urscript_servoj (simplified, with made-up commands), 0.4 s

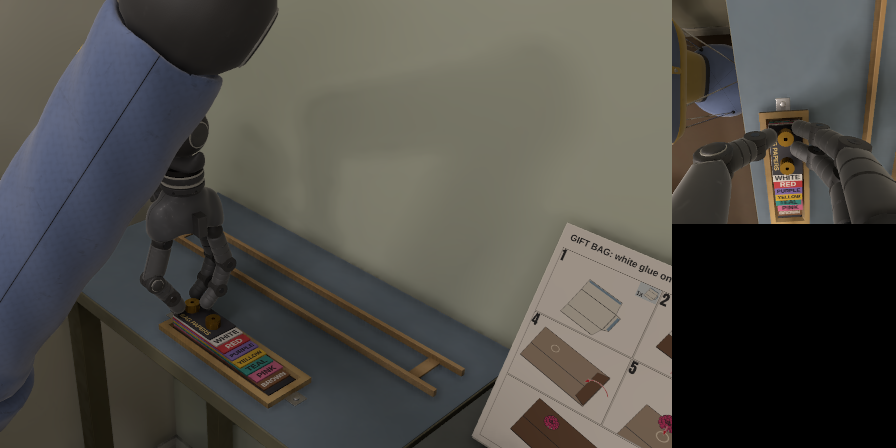R joints 152 18 -118 132 -46 39 -164, 477 6 55, 1 0 -100, 99 14 1, 18, tips 0 -21 177, 15 20 178, -15 20 178. Torso joints 385. Base. Camera 90 -1007 775, 46 74 -48, 86 -51 4
servoj([2.6484, 0.3200, -2.0674, 2.3035, -0.8035, 0.6756, -2.8614])
rq_move(225)
set_thumb([0.000, -0.021, 0.177])
set_index([0.015, 0.020, 0.178])
set_middle([-0.015, 0.020, 0.178])
set_torso([0.385])
set_base([0.000, 0.000, 0.0000])

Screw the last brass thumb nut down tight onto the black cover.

servoj([2.6483, 0.3219, -2.0671, 2.3042, -0.8032, 0.6759, -2.8633])
rq_move(235)
set_thumb([0.000, -0.016, 0.177])
set_index([0.015, 0.015, 0.178])
set_middle([-0.015, 0.015, 0.178])
set_base([0.000, 0.000, 0.0002])
